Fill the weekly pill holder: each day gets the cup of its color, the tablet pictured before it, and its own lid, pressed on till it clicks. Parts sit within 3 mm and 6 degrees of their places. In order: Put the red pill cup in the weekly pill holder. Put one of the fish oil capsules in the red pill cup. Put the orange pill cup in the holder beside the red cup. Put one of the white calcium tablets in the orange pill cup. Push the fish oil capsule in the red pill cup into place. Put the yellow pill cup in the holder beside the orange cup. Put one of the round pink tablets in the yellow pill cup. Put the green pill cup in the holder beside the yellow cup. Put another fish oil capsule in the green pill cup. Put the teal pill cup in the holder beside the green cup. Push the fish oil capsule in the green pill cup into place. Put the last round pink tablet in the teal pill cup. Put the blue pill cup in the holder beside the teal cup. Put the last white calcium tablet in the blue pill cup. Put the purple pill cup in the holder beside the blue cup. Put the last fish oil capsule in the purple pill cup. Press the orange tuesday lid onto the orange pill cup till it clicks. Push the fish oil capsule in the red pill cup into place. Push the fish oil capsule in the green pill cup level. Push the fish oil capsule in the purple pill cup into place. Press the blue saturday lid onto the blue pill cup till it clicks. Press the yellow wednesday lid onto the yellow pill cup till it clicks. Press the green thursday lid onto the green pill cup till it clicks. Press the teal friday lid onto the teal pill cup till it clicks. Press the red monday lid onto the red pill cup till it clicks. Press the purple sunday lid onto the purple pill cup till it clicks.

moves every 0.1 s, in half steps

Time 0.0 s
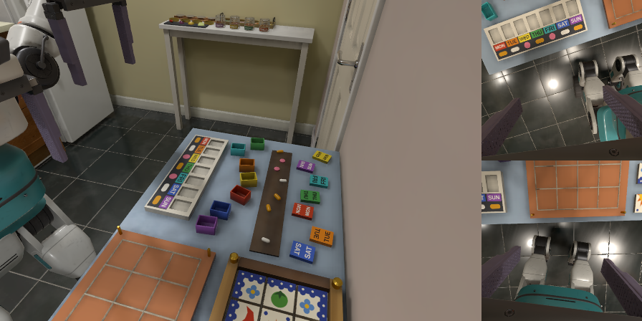C538 R422571323500600500459500409128e393517255 L432555394500600500459500409128e394506456

hold
B500500503
B500500512
B501500524
L500500502 B501500535
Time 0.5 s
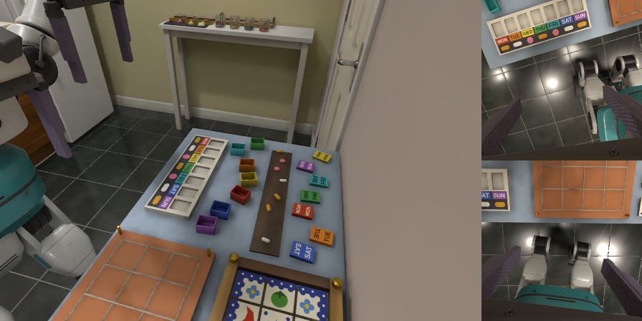C538 R423571327500600500463500407128e397517256 L430555398500600500463500407128e390505458

B502500545
R499500502 B502500555
B502500563
L499500502 B502500568
B502500572
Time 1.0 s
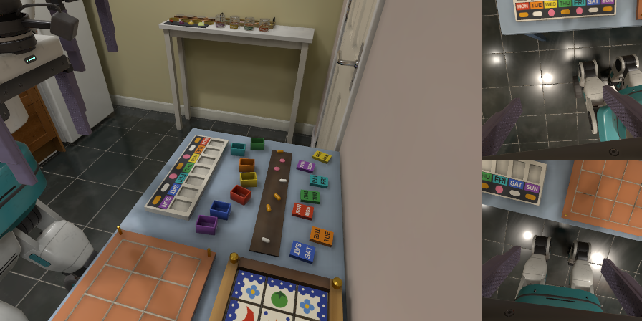C538 R428571344500600500486500401128e417517269 L418555415500600500486500401128e367506464

B502500575
B502500576
B502501574
B503501571
B502500566
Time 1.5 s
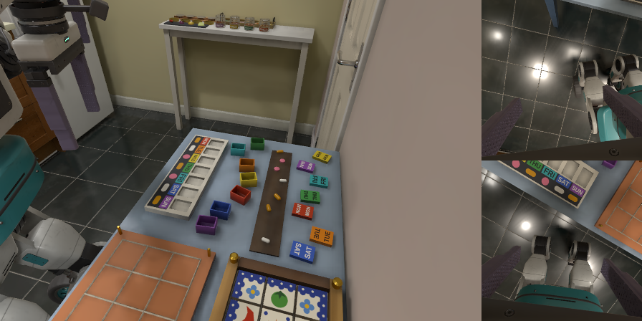C538 R427571366500600500514500401128e439517291 L397555431500600500515500401128e335506464

B502500559
B502500551
B501500542
L502500499 B501500531
B500500519
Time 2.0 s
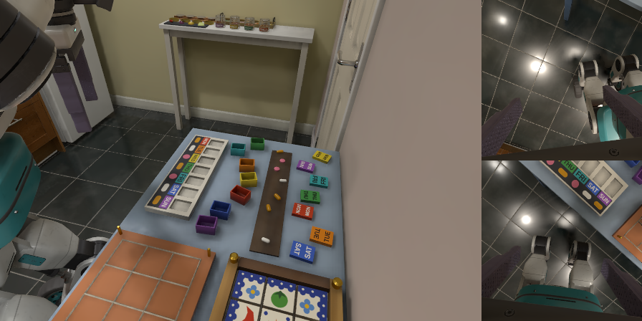C538 R424571378500600500530500405128e449517308 L384555437500600500531500405128e315506459

R502500499 B500500508
L502500499 B505500494
B514500479
B524499464
R504502499 B533498451
